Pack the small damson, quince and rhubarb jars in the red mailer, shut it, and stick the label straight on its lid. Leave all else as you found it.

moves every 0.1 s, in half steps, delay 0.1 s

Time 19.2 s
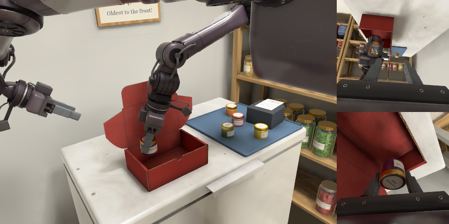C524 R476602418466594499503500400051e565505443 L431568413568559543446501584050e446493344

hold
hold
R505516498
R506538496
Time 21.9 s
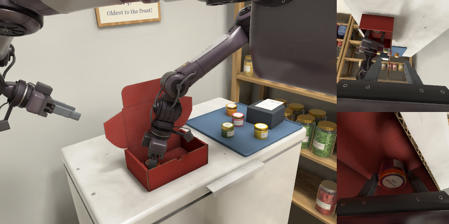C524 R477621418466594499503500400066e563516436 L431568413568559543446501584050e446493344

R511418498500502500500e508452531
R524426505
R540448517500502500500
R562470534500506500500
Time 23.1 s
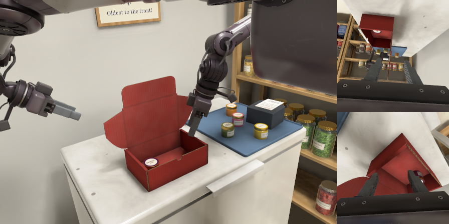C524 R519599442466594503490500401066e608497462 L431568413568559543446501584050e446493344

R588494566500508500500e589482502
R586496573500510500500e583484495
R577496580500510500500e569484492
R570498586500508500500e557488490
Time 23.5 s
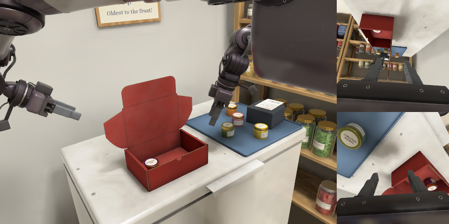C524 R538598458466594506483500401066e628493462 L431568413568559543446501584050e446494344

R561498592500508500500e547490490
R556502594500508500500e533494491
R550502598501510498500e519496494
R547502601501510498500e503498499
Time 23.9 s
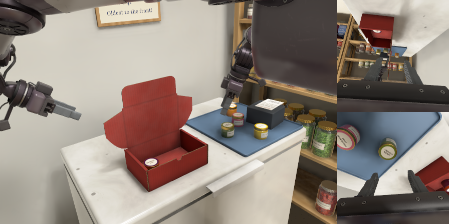C524 R550598476466594508478500402066e636491460 L431568413568559543445501584050e446493344

R545502602500508500500e498498499
R545506601500508500500e491502501
R546510599500510500500e481512506
R544514598502508501500e471518508
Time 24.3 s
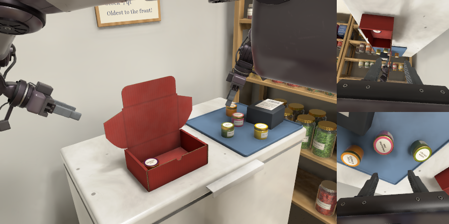C524 R560599498467594509471500404066e637491459 L432568414568559543445502584050e446493344

R543520595502508501500e460520509
R539522583500508500500
R529520564500506500500
R519512539503504499500
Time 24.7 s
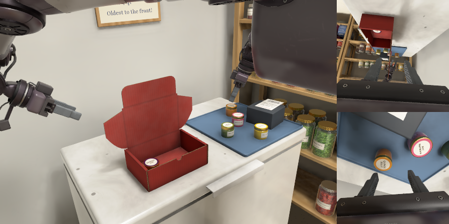C524 R569604519468594511466499406066e630495461 L432568414568559543445501584050e446493344

hold
R503498499
hold
hold
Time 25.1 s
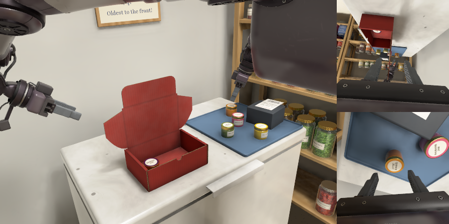C524 R571606525468594513464500407066e627497461 L431568414568559543446501584050e446493344

hold
hold
R501500496
R501500496
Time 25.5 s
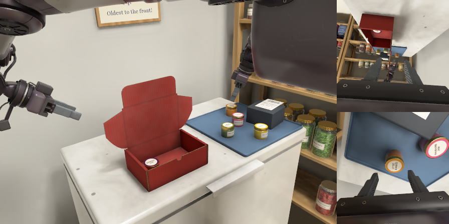C524 R571606525468594513464500407066e627497461 L431568414568559543445501584050e446493344

hold
hold
R498520493500500500512
R495542490
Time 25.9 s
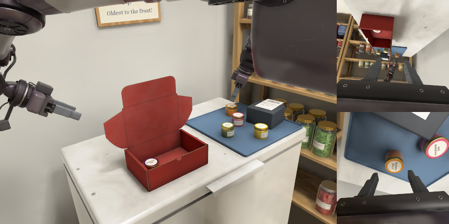C524 R571606525468594513464501407066e627498461 L432568414568559543446501584050e446493344

R489554494
R484554503
R483548504
R489536502
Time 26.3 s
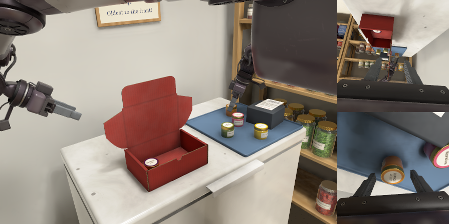C524 R568619524468594512464500407078e620506460 L431568414568559543445501584050e446493344

R496518499
R501504498
hold
hold
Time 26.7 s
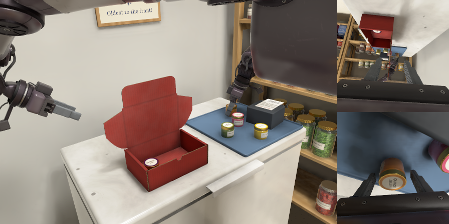C524 R566623525468594513464500407078e615510459 L431568414568559543446501584050e446493344

hold
hold
R503496497
hold
hold
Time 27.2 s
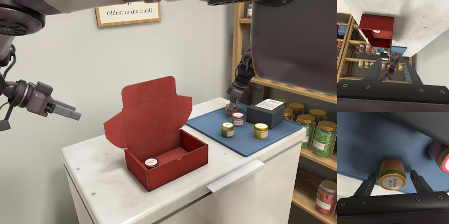C524 R566622525469594513464500407078e615510459 L431568414568559543446501584050e446493344

hold
R503498497500500500460
R501498496500500500460
R501498496500500500460
hold
R503498497500500500460
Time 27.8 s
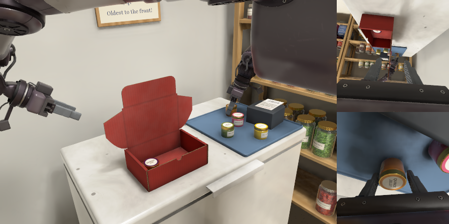C524 R566622525469594513464500407056e615510459 L431568414568559543445501584050e446493344

R503498497500500500460
R503498497500500500490
R503498497500500500490
R503484497500500500490
R504460495
R502432494e528452511
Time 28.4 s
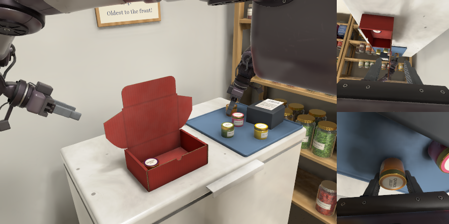C524 R567620525469594513464501407051e618507460 L431568414568559543445502584050e446493344

R504410491e536436512
R498412471499498502500
R485436443499496502500
R472464421500492500500
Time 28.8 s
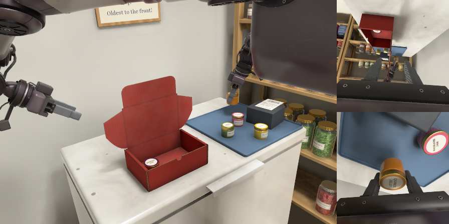C524 R567605522468594513464500407051e627497461 L432568414568559543446501584050e446493344

R466482408500490500500
R465492401498490499500e511490498
R463494400500492500500e504492500
R463494400500492500500e500498500
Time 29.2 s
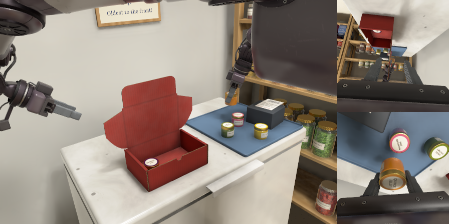C524 R558600500468594510471500404051e635492460 L432568414568559543446501584050e446493344

R465494401499490502500e500502500
R465494401499490502500e490502503
R465494401500490500500
R460494403498490499500
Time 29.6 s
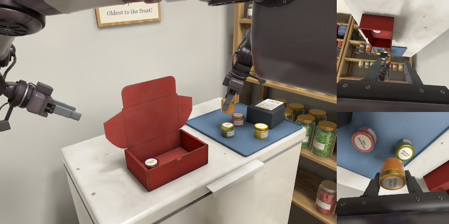C524 R551599481467594509477501403051e636492460 L432568413568559543446502584050e446494344

R454496406498490499500
R446498411500490500500e446510512
R438498416499490502500e434510511
R431500423500490500500e424514510
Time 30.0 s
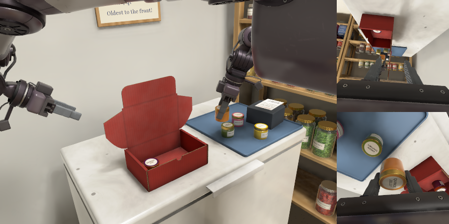C524 R539599459466594505485500401051e625494462 L432568414568559543446501584050e446494344

R425500427500490500500e412514505
R422504434500492500500e405518498
R418504441500492500500e405520492
R416504445500490500500e405518485
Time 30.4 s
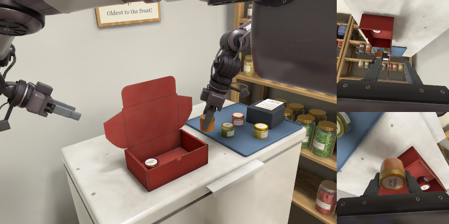C524 R521599444466594503492500400051e605498462 L431568413568559543445501584050e446493344

R414504444499490502500e408520478
R416504445499492502500e410518472
R418504445500492500500
R428502453502492501500
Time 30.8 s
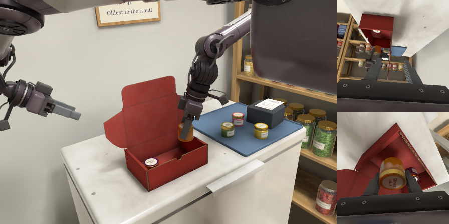C524 R502601431466594500499500400051e585502456 L431568413568559543446501584050e446493344

R447500465499494502500
R470500478499496502500
hold
R503496499
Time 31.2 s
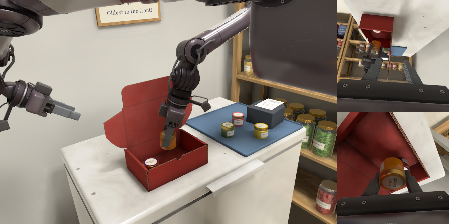C524 R491602425466594499503500400051e578504452 L431568413568559543445501584050e446493344

hold
hold
hold
R500518500
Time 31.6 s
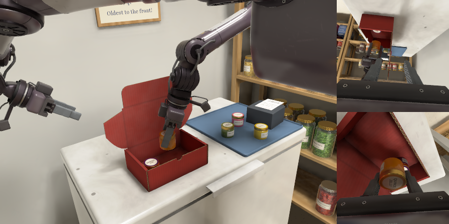C524 R491602425466594499503500400051e578504452 L431568414568559543446501584050e446493344

R499540502e486518486
R501558503
R500566504
R501560503
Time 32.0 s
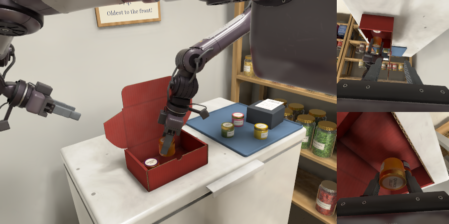C524 R490610425466594499503500400051e576507450 L431568413568559543446501584050e446493344

R501544503
R503530499
R504522500
R504512500
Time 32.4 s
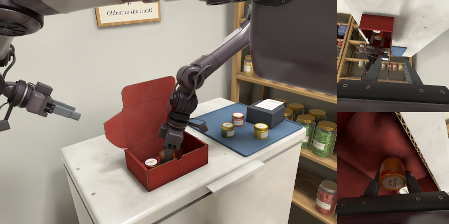C524 R490622426466594499503500400051e574515446 L431568414568559543446501584050e446493344

hold
hold
R503498499500500500515
hold
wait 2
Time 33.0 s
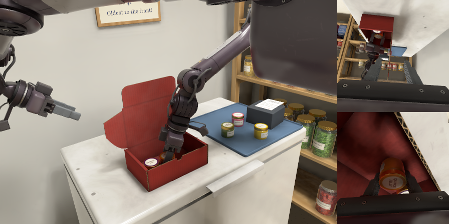C524 R490623426466594499503500400051e574515445 L431568414568559543446501584050e446493344

hold
hold
R502494501
R503472499e495482507
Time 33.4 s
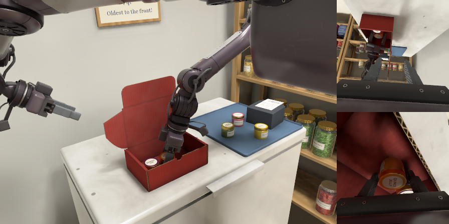C524 R490623426466594499503500400066e574515445 L431568413568559543446501584050e446493344

R506448496e501468515
R510428495e509460523
R513418499e514456525
R525432507500498500500
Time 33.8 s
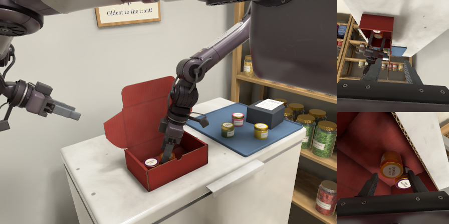C524 R490613425466594499503500400066e576509449 L431568414568559543446501584050e446493344

R540454517
R563474532500496500500
R578486547500494500500e568474534
R590492551500494500500
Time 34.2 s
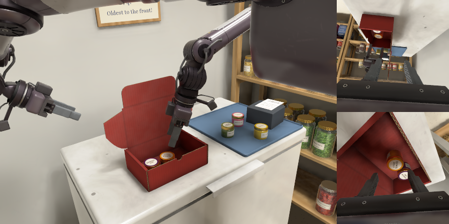C524 R499602429466594499505500400066e585502456 L431568413568559543446501584050e446493344

R590490551500492500500
R590490551500492500500
R592492552500494500500e583476512
R589492553500494500500
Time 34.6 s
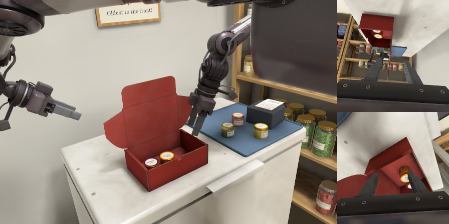C524 R518600441466594497510501401066e605497462 L431568414568559543446501584050e446494344

R585492558500492500500
R584492562498494499500
R582492565500494500500e565478493
R578494570501494498500
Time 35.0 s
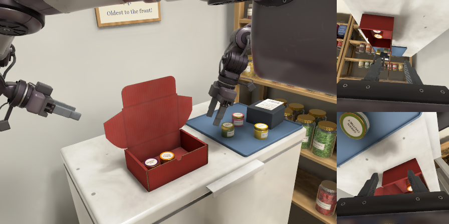C524 R539598456466594494516500401066e628490462 L431568413568559543446501584050e446493344

R573494573500494500500
R570496576500492500500
R568496579500492500500
R566500581500494500500
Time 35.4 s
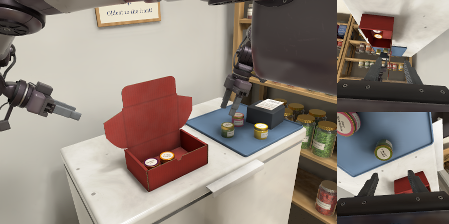C524 R553597470466594493520500402066e637488460 L431568413568559543445501584050e446493344

R565506578500494500500
R563512577501494498500
R560518574501494498500
R546518558
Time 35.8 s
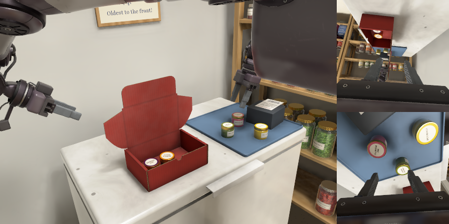C524 R567598488467594491525500403066e641488458 L432568414568559543445501584050e446493344

R532514540502498501500e490520505
R519508518502498501500
R507502503
hold
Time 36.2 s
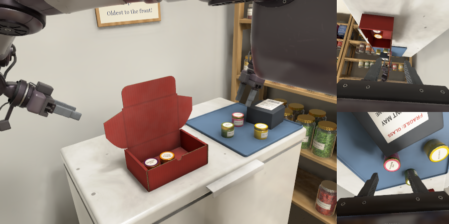C524 R574602498467594490528500404066e640491458 L432568414568559543445501584050e446494344

hold
hold
R501498498
R501498498
hold
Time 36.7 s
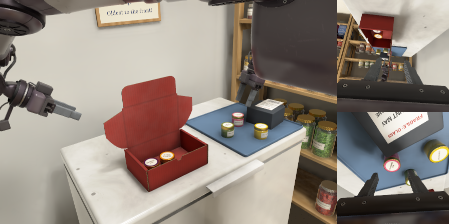C524 R574602498467594491528500404066e640491458 L432568414568559543445501584050e446494344

R501498498
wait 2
R495516496500500500512
R489534496
R483546494
R481552493
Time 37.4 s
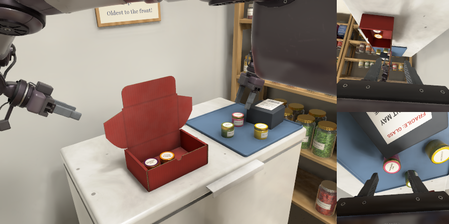C524 R572607497467594491528500404066e636495459 L432568414568559543445501584050e446494344

R481554493
R483552494
R487542495
R491532496
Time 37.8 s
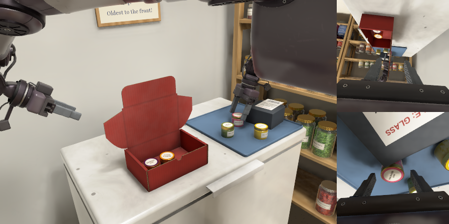C524 R568618496467594490528500404078e630501460 L431568414568559543445501584050e446494344

R495516496
hold
hold
hold
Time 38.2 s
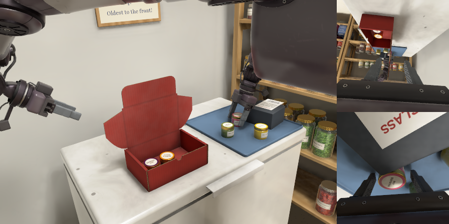C524 R567622496467594491528500404078e627504460 L431568414568559543445501584050e446493344

hold
hold
hold
R504498500
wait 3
